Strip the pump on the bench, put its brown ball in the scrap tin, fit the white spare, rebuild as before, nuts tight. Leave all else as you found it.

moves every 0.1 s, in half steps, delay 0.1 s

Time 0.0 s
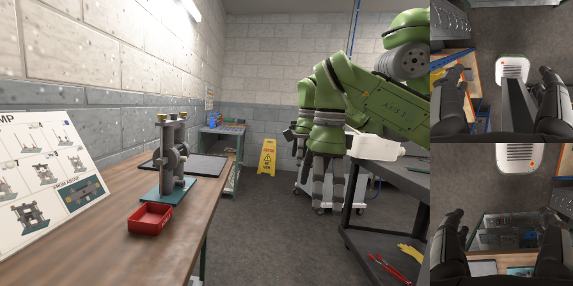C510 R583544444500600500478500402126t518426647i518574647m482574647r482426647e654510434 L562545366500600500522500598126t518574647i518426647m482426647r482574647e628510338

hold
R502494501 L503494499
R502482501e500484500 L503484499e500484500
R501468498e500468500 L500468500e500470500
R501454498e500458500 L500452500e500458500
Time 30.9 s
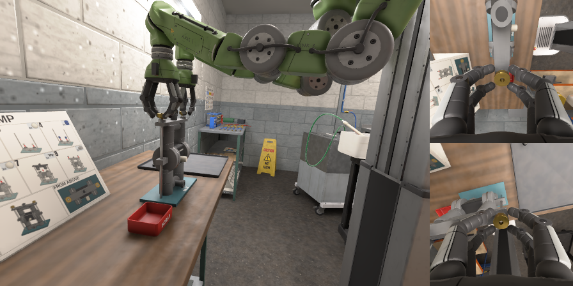C510 R470509457500600500546500589022t518481646i518519647m482519646r482481646e545466454 L462509410500600500595500469022t519519647i518481646m482481646r482519646e529470379

R503498497501616498500r500501500 L503498497500616500500
R503498499500614500500 L503498499500616500500
R503500499500614500500 L503498499500614500500
R503498499500614500500 L503498499502614501500
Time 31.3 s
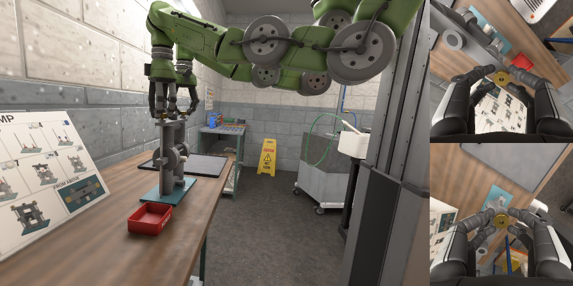C510 R471508457500600500597500526022t518481646i518519646m482519646r482482646e544471454 L462509410500600500542500409021t519518647i518482647m482481646r482518646e530466378

R503498499500616500500 L503498499502616501500e503474497
R503498499500614500500 L503498499500614500500e500482500
R504498500501614498500e496504500 L503498499499614502500e497494501
R504500500501614498500 L503500497499614502500
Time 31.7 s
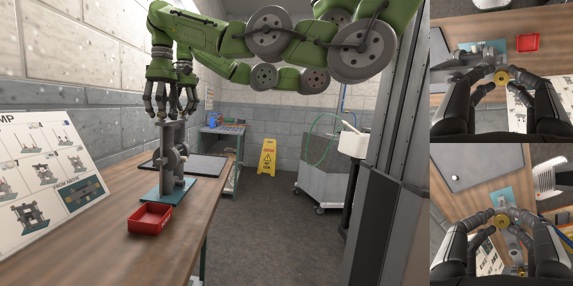C510 R471509457500600500578500438022t518481646i518519646m482519646r482482646e543474454 L462509410500600500452500412021t519518647i518482647m482481646r482518646e531462377

R503498499500616500500 L503498499500616500500e497498501
R503498499500616500500 L503498499500616500500e495504502
R503498499500616500500 L503498499500614500500
R503498499500616500500 L503498499500616500500e497500501
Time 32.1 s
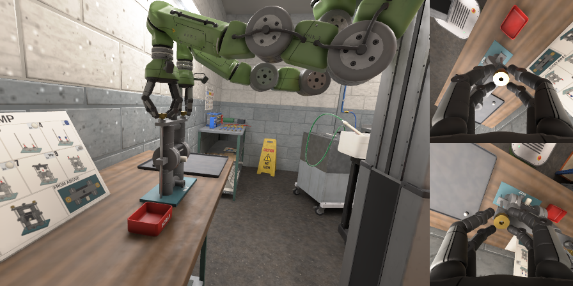C510 R471509457500600500517500402022t518481646i518519646m482519646r482482646e543474454 L462509410500600500406500466021t519518647i518482647m482481646r482518646e531462377

R503498497500614500500 L503498499500616500500
R503498499500614500500 L503498499500616500500
R503496499500616500500 L503496499501614503500
R503500499500616500500 L503498497502616501500
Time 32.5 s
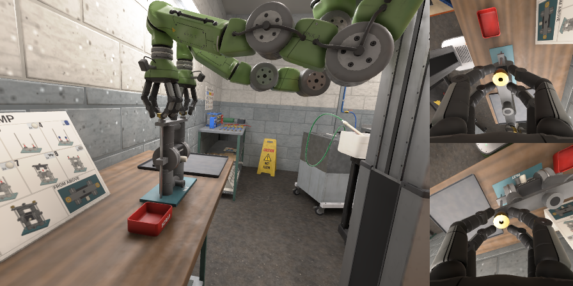C510 R471508457500600500439500421022t518481646i518519646m482519646r482482646e543474454 L462509410501600500412501547021t519518647i518482647m482481646r482518646e531460378

R503498499500614500500e504472500 L503498497500614500500e492518503
R503498499500616500500e503472499 L503498499500616500500e492528503
R503498499500616500500e500486500 L504500500500614500500e495520502
R503500499500616500500e497500501 L503500499502614501500e497506501
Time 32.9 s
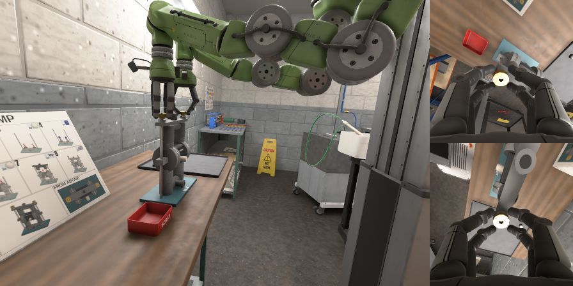C510 R471509457500600500400500491022t518481646i518519646m482519646r482482646e544470454 L462509410500600500474500597021t519518647i518482647m482481646r482518646e531461378

R503496499502614501500e500490500 L503498499502616501500e496504500
R503498499502612501500 L503498497500612500500
R503498497500596500500 L503500497499596502500
R503500499500576500500 L503500499500576500500e497494501
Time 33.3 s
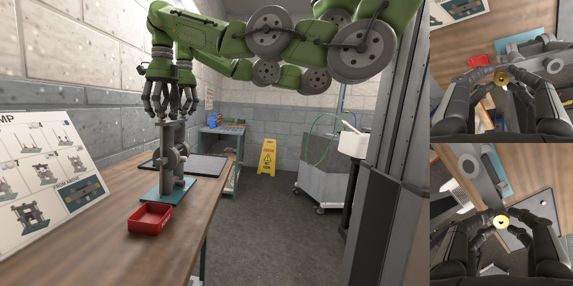C510 R471509457500600500425500566022t518481646i518519646m482519646r482482646e544470453 L462509410500600500551500586021t519518647i518482647m482481646r482518646e531461377

R503498499500544500500 L503498499500544500500
L503498499500516500500
R503496499 L503498499
R504498500502500501500
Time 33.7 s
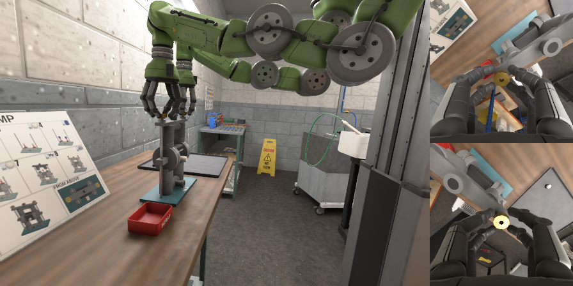C510 R470509457501600500445501583022t518481646i518519646m482519646r482482646e543472454 L462509410500600500573500569021t519518647i518482647m482481646r482518646e531461377

hold
R503498499
Rt500502500i500498500m500498500r500502500 Lt500497500i500503500m500502500r500498500
R503498499499498502500t500504500i500495500m500495500r500504500 L501498498500498500500t500495500i500505500m500505500r500496500
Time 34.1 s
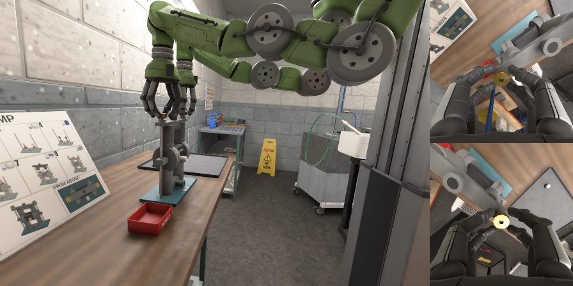C510 R471508457500600500445500583022t518481646i518519646m482519646r482482646e543472453 L462509410500600500573500569021t519518647i518482647m482481646r482518646e531461377

R503498499499494502500t500504500 L501498498500496500500t500495500i500505500r500495500
R503498499500490500500t500504500i500495500m500495500r500504500 L503498499500490500500t500495500i500505500m500505500r500495500
R503498499500482500500t500504500i500495500m500495500r500504500 L503498499502482501500t500496500i500505500m500505500r500495500
R503498499500462500500t500504500i500495500r500504500 L503498499502462501500t500499500i500501500m500501500r500499500
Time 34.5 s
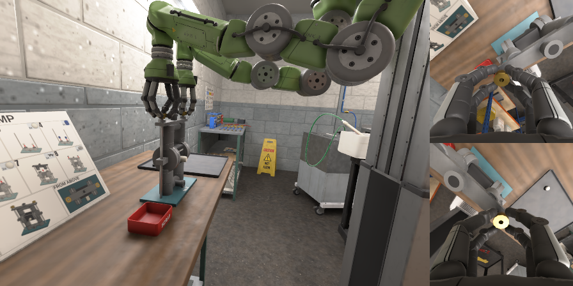C510 R471509457500600500441500580011t518486646i518514647m482513647r482486646e544472454 L462509410500600500569500572008t519512647i518487647m482486647r482514647e531461378

R503498499500440500500t500501499i500498499m500498499r500502499 L503498497500440500500t500497498i500505498m500505498r500495498
R503498499500414500500t500504498i500493497m500493497r500506497e500478500 L503498499500414500500t500494497i500509496m500510496r500491496
R503498499500396500500t500506497i500489495m500489495r500511495 L503500499500396500500t500492496i500511495m500512495r500488495
R503498499500386500500t500507497i500488495m500489495r500512495 L503498499500386500500
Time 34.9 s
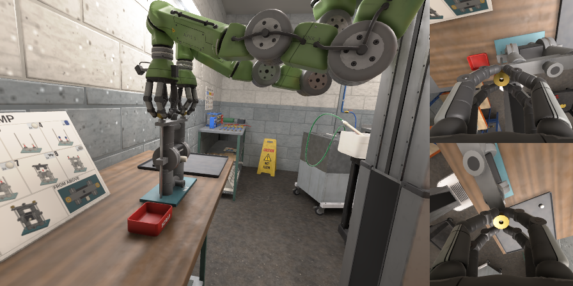C510 R470509457500600500406500533004t518490645i518509646m482509645r482490645e545468453 L462509410500600500517499599001t519509645i518492645m482490646r482510645e530464378

R503498499500384500500 L503498499500384500500t500493497i500509496m500511495r500489495
R503498499500384500500r500510496 L503496499500384500500
R504496500500384500500e500490500 L503496499500384500500e492508503
R504496500500386500500e497500501 L502496501500384500500r500490496e495500502
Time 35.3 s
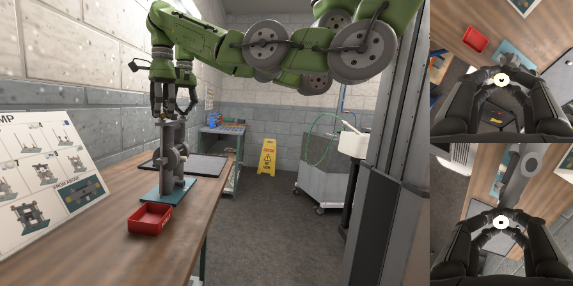C510 R470509457500600500407500462002t519491645i518509645m482508645r482491645e545466453 L462509410500600501447500585000t519507645i518493645m482491645r482509645e530468378

R503496499500384500500e496504500 L502496501500384500500e495496502
R503496499500384500500e494504499 L503496499500384500500e495498502
R503496499500384500500e495502498 L503496499500384500500e495498502
R502498501500384500500 L502496501500384500500
